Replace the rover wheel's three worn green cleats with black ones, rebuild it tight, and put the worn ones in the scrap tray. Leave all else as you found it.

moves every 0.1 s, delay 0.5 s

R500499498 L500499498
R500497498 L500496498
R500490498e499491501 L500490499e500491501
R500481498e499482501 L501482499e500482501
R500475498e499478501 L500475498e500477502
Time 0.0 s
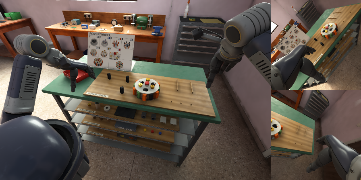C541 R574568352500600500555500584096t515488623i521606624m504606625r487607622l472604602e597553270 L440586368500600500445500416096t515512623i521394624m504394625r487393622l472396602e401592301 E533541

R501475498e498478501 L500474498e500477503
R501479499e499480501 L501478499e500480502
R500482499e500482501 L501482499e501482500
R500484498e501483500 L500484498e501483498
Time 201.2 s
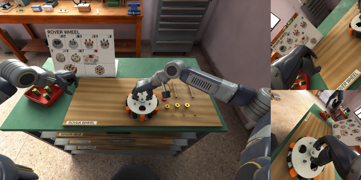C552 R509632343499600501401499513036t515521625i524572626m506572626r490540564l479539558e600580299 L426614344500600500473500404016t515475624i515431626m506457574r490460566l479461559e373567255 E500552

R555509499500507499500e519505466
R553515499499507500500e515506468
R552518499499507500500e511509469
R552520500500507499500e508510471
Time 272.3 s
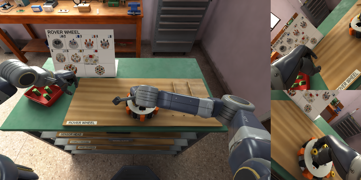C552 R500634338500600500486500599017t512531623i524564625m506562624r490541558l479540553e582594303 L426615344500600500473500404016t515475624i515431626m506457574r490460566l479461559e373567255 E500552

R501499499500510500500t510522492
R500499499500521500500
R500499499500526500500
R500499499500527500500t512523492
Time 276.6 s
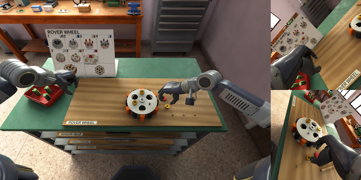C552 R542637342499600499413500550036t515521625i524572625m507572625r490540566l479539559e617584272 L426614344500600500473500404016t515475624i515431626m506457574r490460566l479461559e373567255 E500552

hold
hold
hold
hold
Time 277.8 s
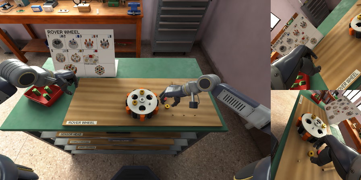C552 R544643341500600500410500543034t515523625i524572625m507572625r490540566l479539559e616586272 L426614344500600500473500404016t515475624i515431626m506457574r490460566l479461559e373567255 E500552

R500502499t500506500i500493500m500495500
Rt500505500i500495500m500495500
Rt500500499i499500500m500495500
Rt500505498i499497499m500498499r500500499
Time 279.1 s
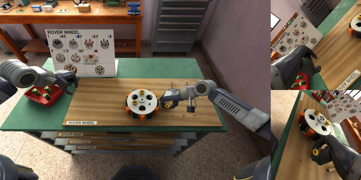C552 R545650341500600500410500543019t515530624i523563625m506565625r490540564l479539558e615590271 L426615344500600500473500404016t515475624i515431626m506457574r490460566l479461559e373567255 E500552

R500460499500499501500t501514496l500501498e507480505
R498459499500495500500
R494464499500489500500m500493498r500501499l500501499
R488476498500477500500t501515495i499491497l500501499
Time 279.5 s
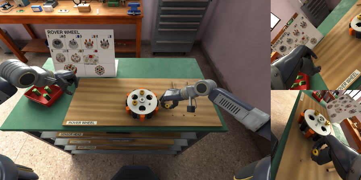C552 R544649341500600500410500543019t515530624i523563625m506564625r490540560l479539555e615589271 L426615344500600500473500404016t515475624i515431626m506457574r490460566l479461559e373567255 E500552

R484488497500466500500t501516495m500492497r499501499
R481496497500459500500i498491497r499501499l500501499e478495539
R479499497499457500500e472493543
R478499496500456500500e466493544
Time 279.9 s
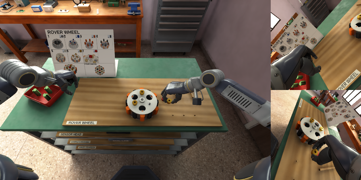C552 R544634341500600500408500540018t515530624i524563625m506564625r490541557l479540552e617582273 L426614344500600500473500404016t515475624i515431626m506457574r490460566l479461559e373567255 E500552

R478499496500455500500e461493542
R479499496500455500500e458490539
R479500496500456500500e455490535
R480500496500457500500e454490530
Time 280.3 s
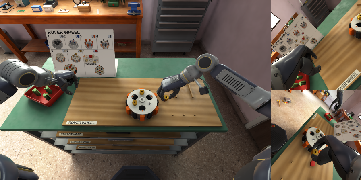C552 R538627340500600500400500494018t515530624i524562625m506564625r490542556l478541551e611579286 L426614344500600500473500404016t515475624i515431626m506457574r490460566l479461559e373567255 E500552

R481500497500460500500e455489525
R485501497500469500500
R491503498501479500500
R496506498501490500500
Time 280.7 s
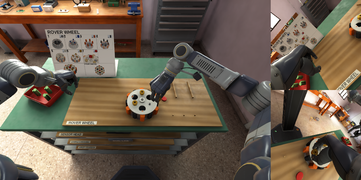C552 R528627339500600499427500432018t515530624i524562625m506564625r490542556l478542551e595575304 L426615344500600500473500404016t515475624i515431626m506457574r490460566l479461559e373567255 E500552

R500508498500497500500
R501506499500499500500
hold
R501500499
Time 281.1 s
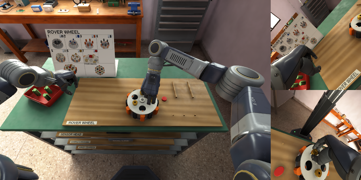C552 R520627338500600499477499403018t515530624i524562625m506564625r490542556l478542551e578571314 L426615344500600500473500404016t515475624i515431626m506457574r490460566l479461559e374567255 E500552

hold
hold
hold
hold
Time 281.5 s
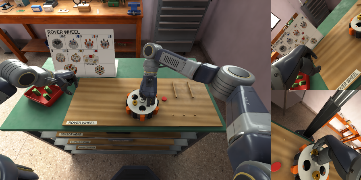C552 R518630338500600500486500401018t515530624i524562625m506564625r490542556l478542551e574572315 L426614344500600500473500404016t515475624i515431626m506457574r490460566l479461559e373567255 E500552

hold
R502500499
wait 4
R503501498
R503503498
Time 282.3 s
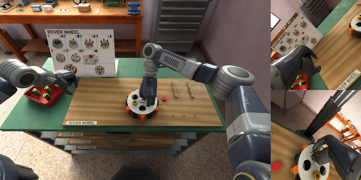C552 R519630338500600500486500401018t515530624i524562625m506564625r490542556l478542551e574572315 L426614344500600500473500404016t515475624i515431626m506457574r490460566l479461559e373567255 E500552

R502503499
R501503499
R501503499
R501504499
R501504499
hold
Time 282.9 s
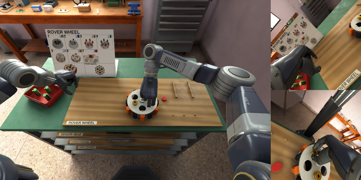C552 R519631338500600500486500401018t515530624i524562625m506564625r490542556l478542551e575573315 L426614344500600500473500404016t515475624i515431626m506457574r490460566l479461559e373567255 E500552

hold
R500501498500525500500t502518495i498490497m500492497r500501500e518506492
R500502498500550500500t502519494i498489496m500491496
R500501499501558501500t502520494e547515473
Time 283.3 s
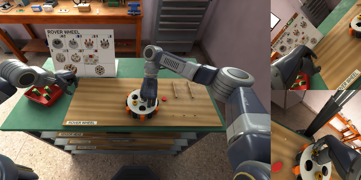C552 R520633338500600500486500401018t514530624i524562625m506564625r490542556l478542551e575574315 L426614344500600500473500404016t515475624i515431626m506457574r490460566l479461559e373567255 E500552

R500501499501559501500
R500501500500560500500e545512464
R500501500500559500500
R501501500500553501500e532504467
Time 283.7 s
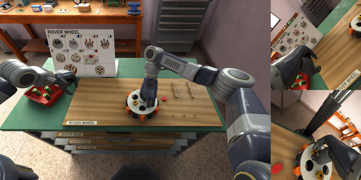C552 R520633338501600500472500404018t514530624i523562625m506564625r490542556l478542551e578575313 L426615344500600500473500404016t515475624i515431626m506457574r490460566l479461559e374567255 E500552

R501501500501547501500
R501501500501544501500
R501501500500542500500e509505486
R501501500500540500500
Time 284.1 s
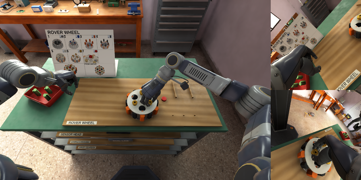C552 R519634338501600500408501461018t514530624i523562625m506564624r490543556l478542551e598581300 L426615344500600500473500404016t515475624i515431626m506457574r490460566l479461559e373567255 E500552

R501502500501540500500
R502501500501543500500
R502501500500546500500
R502501500500550500500
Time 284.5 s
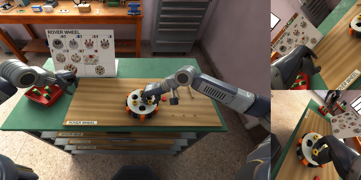C552 R519634338500600500406500533018t514530624i523562625m506564624r490543556l478542551e609581289 L426615345500600500473500404016t515475624i515431626m506457574r490460566l479461559e373567255 E500552

R502501500500556499500e455528523
R502501500501559499500
R502501500501559499500t502518494m500492497e442519525
R502500499500541499500t501508498i499495499m500496499
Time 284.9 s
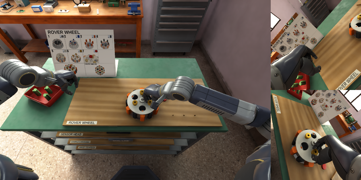C552 R519634338500600500442500582018t514531624i523562625m506564624r490543556l478542551e607588287 L426615345500600500473500404016t515475624i515431626m506457574r490460566l479461559e373567255 E500552

R502499499500514499500t500500499i500501500m500501500
R503499499500484500500t500498500i500502500m500502500
R503500499500459500500t500498500i500503500m500503500e543487485
R502499498500446500500t500498500i500503500m500503500
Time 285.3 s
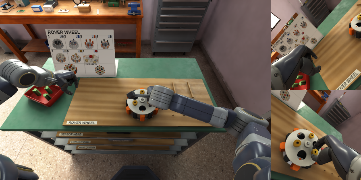C552 R519634338499600500519500598018t514530624i523562625m506564624r490543556l478542551e589601294 L426615345500600500473500404016t515475624i515431626m506457574r490460566l479461559e373567255 E500552

R501499498500442500500m500501500e553475475
R500499499500445501500
R500499499500450501500
R500499499500454501500e524468494
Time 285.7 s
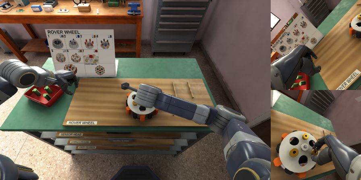C552 R519634338500600500542500591021t515528624i524563625m506565625r490543556l478542551e582603297 L426615344500600500473500404016t515475624i515431626m506457574r490460566l479461559e374567255 E500552

R501498499500457502500t500499500i500501500m500501500r500498503l500499503
R501498500500459502500i500502500r500497504
R500498500501460502500r500497504e498486510
R500498500501459501500r500499503l500500502
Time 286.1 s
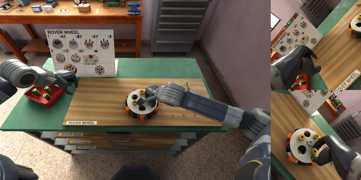C552 R519634338501600499462501592026t515526624i524567625m506567625r490543556l478542551e603593288 L426615344500600500473500404016t515475624i515431626m506457574r490460566l479461559e373567255 E500552

R500498500500458501500
R500499500500453501500r500500502l501498503
R500500499500447500500m501501500r500500502l501498503e467498533
R499500499500443500500r500500502l501499503
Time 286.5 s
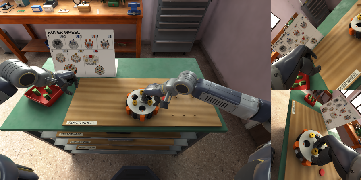C552 R519634338501600499413501549027t515526624i524568625m506568625r490541559l478541553e609581288 L426615344500600500473500404016t515475624i515431626m506457574r490460566l479461559e373567255 E500552

R499499499500442500500m500501501r500501504l501500503e454486537
R500499499500443500500t500504501i500496501m500496501e452478534
R501499499500443500500i500496500
R501499499500456499500t500504500i500495500m500495500
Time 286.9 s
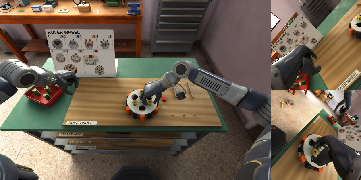C552 R519634338500600500401500486028t515525624i524569625m506568625r490540562l478541555e603581295 L426615344500600500473500404016t515475624i515431626m506457574r490460566l479461559e373567255 E500552

R501500499501478499500t500501500i500498500m500499500
R501500499501508499500t500508498i500497499m500497499r500500499l500500499e504499499
R502500499501538499500t500516495i499494498m500494497r500500497l500500497
R502500499500554500500t502524492i498490497m499490496e545512477
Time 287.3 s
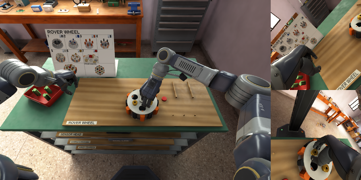C552 R519633338500600500447499415027t515526624i524568625m506569625r490540566l479539559e585575310 L426614344500600500473500404016t515475624i515431626m506457574r490460566l479461559e373567255 E500552

R502500499500558500500i498490497m499490496r500500497
R501500499500559500500i498489497m499489496r500500497l501500498e547509466
R501500499501559500500l501501498
R501500499501554500500r500500497l501501498e536499468
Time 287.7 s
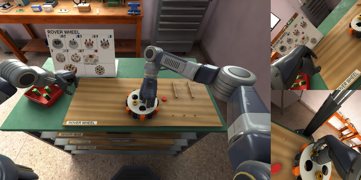C552 R519633338500600500477500403021t516528625i524564625m506564625r490541566l479539559e577572314 L426615344500600500473500404016t515475624i515431626m506457574r490460566l479461559e374567255 E500552

R501500499501547501500r500500497l500500498
R501500499501542500500
R501500499500539500500r500501497l500500498
R501500499500536500500e506495494
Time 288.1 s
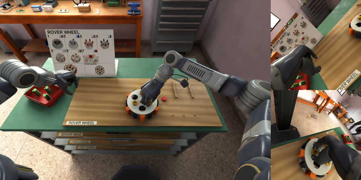C552 R519634338501600499411500454018t515530624i523563625m506564625r490540562l479539556e596577302 L426615344500600500473500404016t515475624i515431626m506457574r490460566l479461559e373567255 E500552

R501500499500535500500
R501500499500537500500r500501499l500501499
R501500499500541499500
R501500499501543499500
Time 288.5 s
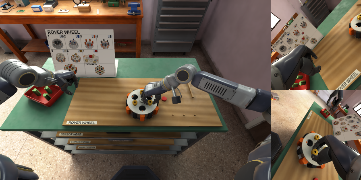C552 R519634338500600499405500533018t515530624i523563625m505564625r490540559l479540554e610574290 L426614344500600500473500404016t515475624i515431626m506457574r490460566l479461559e373567255 E500552

R501500499501548500500t504521493m500489495r499501499l500501499
R501500500500555500500e456531525
R501500500500559500500
R501499500500558499500t502519493m500491496e441523526
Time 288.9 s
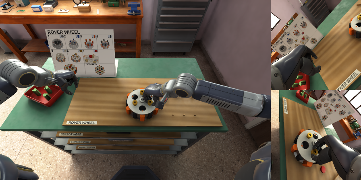C552 R519634338500600499431500573018t515531624i523563625m505564625r490541557l479540552e610576289 L426614344500600500473500404016t515475624i515431626m506457574r490460566l479461559e373567255 E500552

R501499499500540499500t500509498i499495499m500496499
R501500499500514499500t499500500i500501500m500501500
R501500499500483499500t500499500i500502500m500502500
R501500499500457500500t501498500i500504500m500503500e542482486
